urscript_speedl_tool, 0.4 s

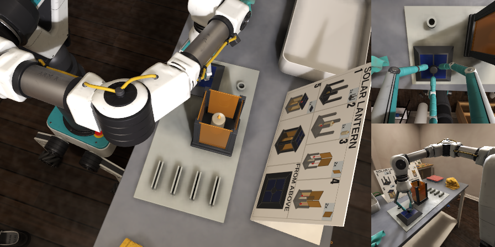R 54 957 592, 0 100 0, -72 0 -70, 33, tips 0 -22 199, 20 12 199, -20 11 199. Camera 1027, 1 92 39, 100 -1 0

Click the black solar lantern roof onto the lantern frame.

speedl(in_tool([-0.002, 0.001, 0.015, 0.00, 0.00, 0.00]), a=5)
rq_move(255)
set_thumb([0.000, 0.054, -0.019])
set_index([-0.063, -0.035, -0.025])
set_middle([0.063, -0.037, -0.026])
